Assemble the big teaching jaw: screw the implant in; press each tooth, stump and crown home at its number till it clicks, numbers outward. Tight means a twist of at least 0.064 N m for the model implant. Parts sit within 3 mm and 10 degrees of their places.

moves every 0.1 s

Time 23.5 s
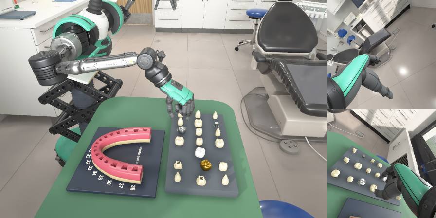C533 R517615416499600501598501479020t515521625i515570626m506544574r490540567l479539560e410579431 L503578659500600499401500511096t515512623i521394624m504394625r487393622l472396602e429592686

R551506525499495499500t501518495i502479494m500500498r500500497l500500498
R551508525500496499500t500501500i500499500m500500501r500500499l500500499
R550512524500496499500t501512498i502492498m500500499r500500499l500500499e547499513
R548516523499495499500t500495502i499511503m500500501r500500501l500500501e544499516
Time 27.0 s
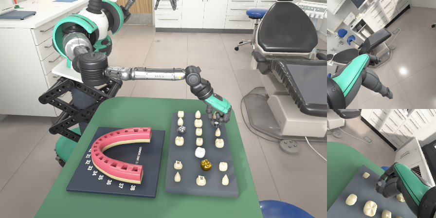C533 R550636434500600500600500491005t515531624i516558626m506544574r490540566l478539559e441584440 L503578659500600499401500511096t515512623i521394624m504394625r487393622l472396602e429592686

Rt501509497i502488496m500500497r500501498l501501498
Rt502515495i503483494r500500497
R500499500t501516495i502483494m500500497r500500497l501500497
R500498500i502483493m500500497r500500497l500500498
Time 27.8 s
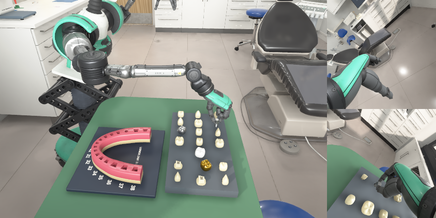C533 R550631434500600500600500492003t515532624i516556625m506544567r490540560l479540554e441582440 L503578659500600499401500511096t515512623i521394624m504394625r487393622l472396602e429592686

R488472498500485500500m500500497r500501497l500501498
R480475496500481500500
R474481495500480501500i503484494m500500497l500501498
R471486494500480501500m500501498r499501499
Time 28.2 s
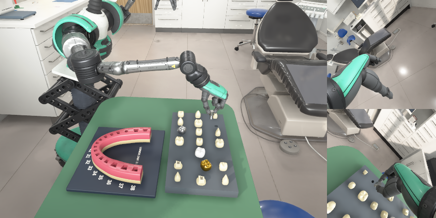C533 R543621433500600500599500516003t515532624i516556625m506544564r491541557l478541552e436581437 L503578659500600499401500511096t515512623i521394624m504394625r487393622l472396602e429592686

R469490494501480500500
R468493493501480500500
R467496493501480501500r500502499
R467499494500479501500
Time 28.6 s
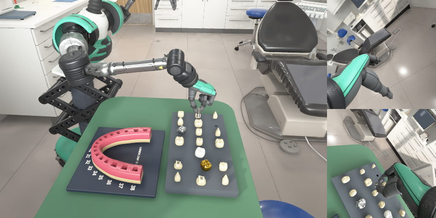C533 R530618430500600500590500543003t515532624i517556626m506545563r490542556l478542551e428581435 L503578659500600499401500511096t515512623i521394624m504394625r487393622l472396602e429592686

R467500494500479501500
R467500493501480500500
R467500493501480501500
R467501493501480501500
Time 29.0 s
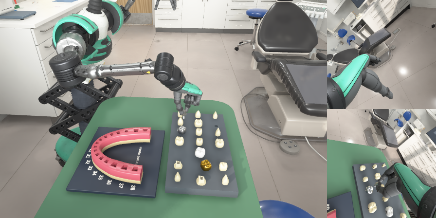C533 R517618427501600500575500567003t515532624i517556626m506545563r490543556l478542551e422581433 L503578659500600499401500511096t515512623i521394624m504394625r487393622l472396602e429592686

R467501493500479501500
R467501493500480501500
R467500493500480501500
R467500494501480501500
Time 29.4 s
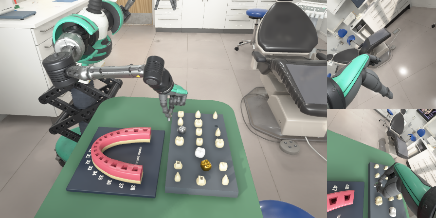C533 R504618425501600499553500585003t515532624i517556626m506545563r490543556l478542551e417581432 L503578659500600499401500511096t515512623i521394624m504394625r487393622l472396602e429592686

R467500493501479501500
R467501493500480501500
R467501493500480501500t503517495
R467500494500480501500
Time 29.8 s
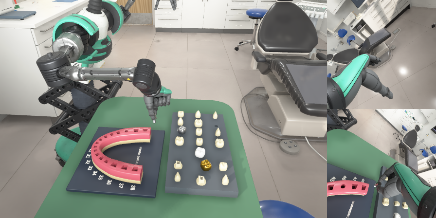C533 R490618422501600500526500596003t515532624i517556626m506545563r490543556l478542551e413580431 L503578659500600499401500511096t515512623i521394624m504394625r487393622l472396602e429592686

R467500493501480501500
R467501493500480501500
R467502493500480501500
R467504494500480501500
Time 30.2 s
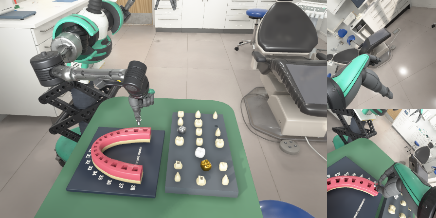C533 R477618419501600500498500600003t516533624i517557626m506545563r490543556l478542551e408579431 L503578659500600499401500511096t515512623i521394624m504394625r487393622l472396602e429592686

R471506494500482501500
R478508495500485501500
R487506498500490501500
R494504499
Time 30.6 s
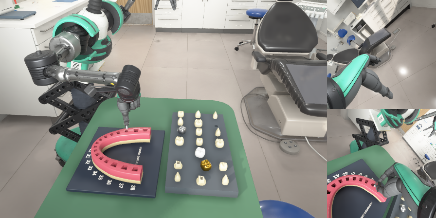C533 R468621418501600500477500597003t516533624i517557626m506545563r490543556l478542551e404579431 L503578659500600499401500511096t515512623i521394624m504394625r487393622l472396602e429592686

hold
hold
hold
hold
R500503502
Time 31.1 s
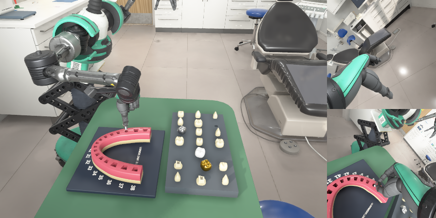C533 R467621418500600500476500597003t516533624i517557626m506545563r490543556l478542551e404579431 L503578659500600499401500511096t515512623i521394624m504394625r487393622l472396602e429592686

R500507503
R500508503
R500507501
R500506501
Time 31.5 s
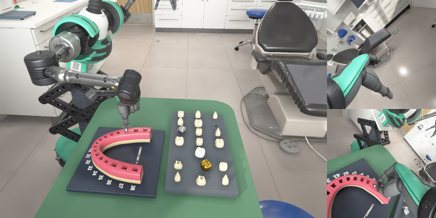C533 R468624418500600500477500597003t516533624i517557626m506545563r490543556l478542551e403579431 L503578659500600499401500511096t515512623i521394624m504394625r487393622l472396602e429592686

R499507501
R499506501
R500505500
hold
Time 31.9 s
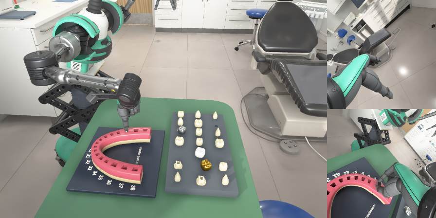C533 R467627418500600500477500597003t516532624i517556626m506545563r490543556l478542551e403579431 L503578659500600499401500511096t515512623i521394624m504394625r487393622l472396602e429592686

hold
hold
R500501500500521500500
R500501499500543500500
R499501499500555500500
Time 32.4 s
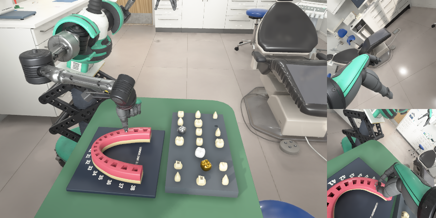C533 R468627418500600500504500600003t516532624i517556626m506545563r490543556l478542551e397577432 L503578659500600499401500511096t515512623i521394624m504394625r487393622l472396602e429592686

R499501499500556500500
R499501500501556500500
R499501500501556499500t505517494i502485494
R499500499500556499500
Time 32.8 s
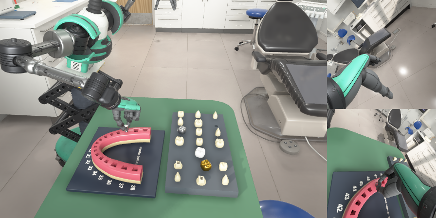C533 R468627418499600500573500568003t514532624i517556626m506545563r490543556l478542551e379569437 L503578659500600499401500511096t515512623i521394624m504394625r487393622l472396602e429592686

R499500499500555500500e462477523
R499499499500554500500
R499499499499552500500
R499498499499545499500
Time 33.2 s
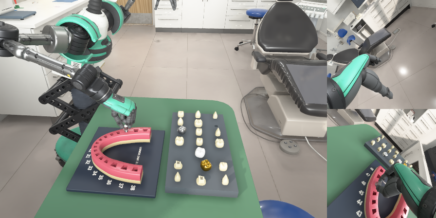C533 R468627417499600501600501509003t516533624i516557626m506545563r490543556l478542551e369557446 L503578659500600499401500511096t515512623i521394624m504394625r487393622l472396602e429592686

R499498500499538499500
R499498499499534499500
R500498500499531500500e532446520
R500498501499529500500e526465514
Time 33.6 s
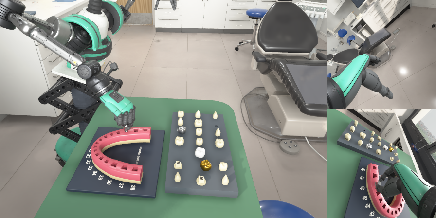C533 R467627417500600500588500452003t518533624i516557626m506545563r490543556l478542551e376536454 L503578659500600499401500511096t515512623i521394624m504394625r487393622l472396602e429592686

R501498501500529500500e513487504
R501498500500529499500t501516494
R500497500499533499500
R501497500499543500500
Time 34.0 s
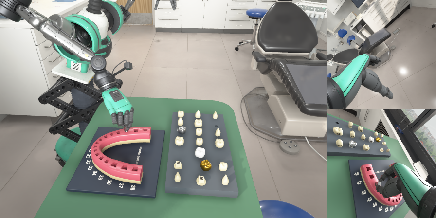C533 R467627417500600501561501421003t516533624i516557626m506545563r490543556l478542551e381533454 L503578659500600499401500511096t515512623i521394624m504394625r487393622l472396602e429592686

R501497500499551500500
R501497500499555500500
R501498500499555500500
R501498501500555500500e540520478
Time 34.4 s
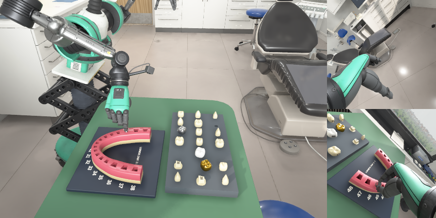C533 R467627417500600500491500400003t514532624i516556626m506545563r490543556l478542551e393538446 L503578659500600499401500511096t515512623i521394624m504394625r487393622l472396602e429592686

R501498501500555500500
R502499502500556500500e538524484
R502499502500546500500t506517495
R502499502501525500500
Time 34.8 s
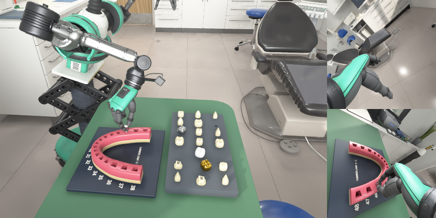C533 R467628418500600499427500432002t514534623i516558626m506545563r490543556l478542551e408546439 L503578659500600499401500511096t515512623i521394624m504394625r487393622l472396602e429592686

R501498501501508500500
hold
hold
Rt503508498i501490497
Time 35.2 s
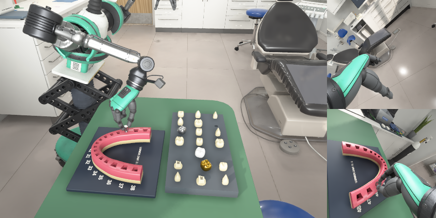C533 R467628418500600500422500438002t515534624i516558626m506545563r490543556l478542551e409547439 L503578659500600499401500511096t515512623i521394624m504394625r487393622l472396602e429592686

Rt500501500i500499500
Rt500499500i500501500
Rt500498500i500501500
Ri500501499
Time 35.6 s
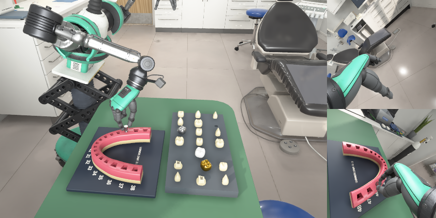C533 R467627418500600500422500438006t514532624i516561627m506545563r490543556l478542551e409547439 L503578659500600499401500511096t515512623i521394624m504394625r487393622l472396602e429592686

Rt500497500i500501499
Rt500496500i499506499m500500502r500499502l500499501
R500500500t501497500m500499506r500498506l501498505
Ri500503500m500499504r500499504l500499503
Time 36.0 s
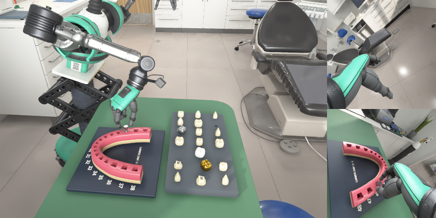C533 R467627418500600500422500437012t515529624i515567625m507544567r490542560l478540554e409547439 L503578659500600499401500511096t515512623i521394624m504394625r487393622l472396602e429592686

Rm500499506r500497504l500499502
R499500500500490500500i500499500m500499505r500498504l501498503
R499501499500470500500i500499500m500500505
R498501499500453500500e470481511
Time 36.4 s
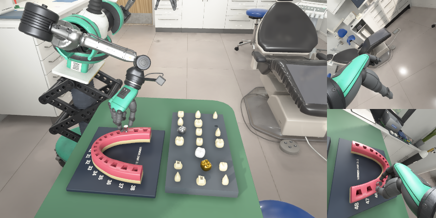C533 R467628417500600500441500419011t515528624i515566626m507543573r490539564l479538558e406546440 L503578659500600499401500511096t515512623i521394624m504394625r487393622l472396602e429592686

R497500499500447500500i500499500m500500502r500500502l500500501
R497499500500446500500
R499499500500445500500r500501501l500501501e461480522
R501499500500445500500r500501501
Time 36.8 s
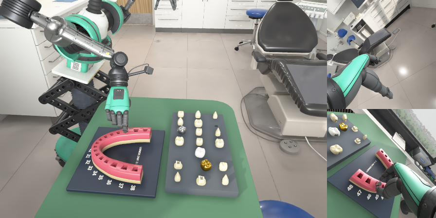C533 R467628418500600500515501401011t515528624i515566626m507543574r490540566l479539559e390537447 L503578659500600499401500511096t515512623i521394624m504394625r487393622l472396602e429592686

R500498500500445500500l500501501e462495518
R500498500500449500500e466503513
R500498499500458499500
R501499499501465499500
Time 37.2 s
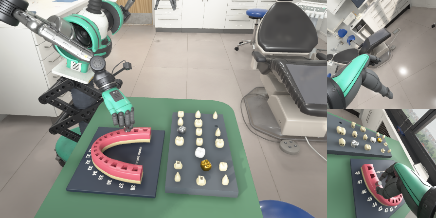C533 R467627418499600500568501427011t515528624i515566626m507543574r490540566l479539559e378536453 L503578659500600499401500511096t515512623i521394624m504394625r487393622l472396602e429592686

R501498499500468500500e487509500
R501499499500469500500
R500500500500469500500
R500500500501468500500
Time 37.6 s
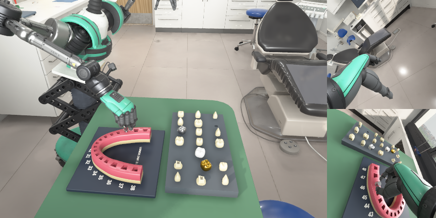C533 R468627417500600500595500468011t515528624i515566626m507543574r490540566l479539559e372544451 L503578659500600499401500511096t515512623i521394624m504394625r487393622l472396602e429592686

R500500501501465500500
R500501502500458500500
R500501502500453499500
R500501501500448499500
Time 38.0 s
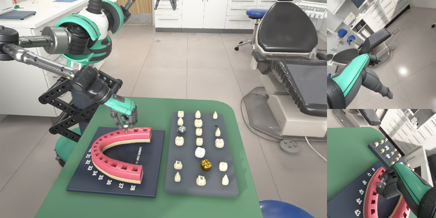C533 R468627418500600500597500526011t515528624i515566626m507543574r490540566l479539559e369563444 L503578659500600499401500511096t515512623i521394624m504394625r487393622l472396602e429592686

R500501501500446500500
R500501501500445500500
R499501500500444501500
R499500499500444501500
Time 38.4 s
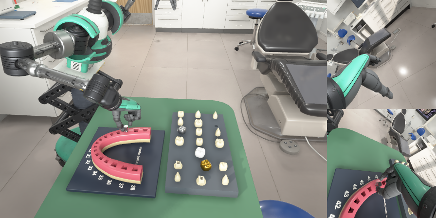C533 R468627418501600500550499587011t515528624i515566626m507543574r490540566l479539559e383573435 L503578659500600499401500511096t515512623i521394624m504394625r487393622l472396602e429592686

R499500499499445501500
R499501499499445501500
R499501500499450501500
R499500500499468502500
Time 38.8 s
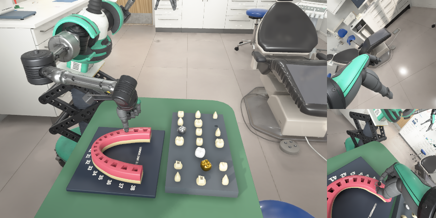C533 R468627419502600501481499598011t515528624i515566626m507543574r490540566l479539559e401578431 L503578659500600499401500511096t515512623i521394624m504394625r487393622l472396602e429592686

R499500499
hold
Rt500502500i500496500
Rt500504500i500494500
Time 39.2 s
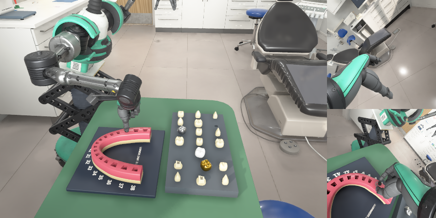C533 R467627418500600500476500597009t515529624i515563626m507543574r490540566l479539559e403579431 L503578659500600499401500511096t515512623i521394624m504394625r487393622l472396602e429592686

Ri500494500
Rt500503501i501494500
Rt500501500i501494500
Ri500497499
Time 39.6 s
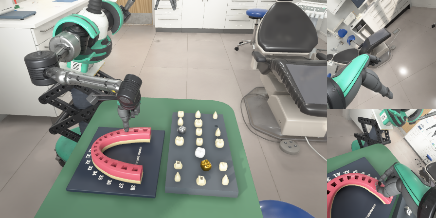C533 R467627418500600500476500597004t515531625i516558627m507543574r490540566l479539559e403579431 L503578659500600499401500511096t515512623i521394624m504394625r487393622l472396602e429592686

Rt500508497i501491496m500500498r500500498l500500499
Rt501515495i502486494m500500497r500500497l501500497
R500500500500505500500t502517494i503483493m500500497r500500497
R500500500500523500500m500500497r500500497l501501497
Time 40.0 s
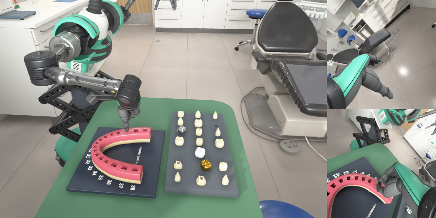C533 R468628418500600500482500598002t515533624i516557625m507543571r490540563l479539557e403579431 L503578659500600499401500511096t515512623i521394624m504394625r487393622l472396602e429592686

R499500500500543500500m500500497r500500497
R499500500500553499500i503484494m500500497r500500497l500500498
R499500500500555499500m500500497r500500497l500500498e451487511
R500500500500556500500
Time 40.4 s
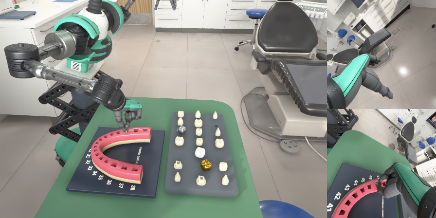C533 R468628418499600499552501586002t513533624i517557625m507544567r490540560l479540554e388574434 L503578659500600499401500511096t515512623i521394624m504394625r487393622l472396602e429592686

R500500500501556499500t504516495m500500497r500501497l500501498
R499499500500556499500
R499499500500555499500t505517495m500500497l500501498
R499498500500553500500m500501498r499501499
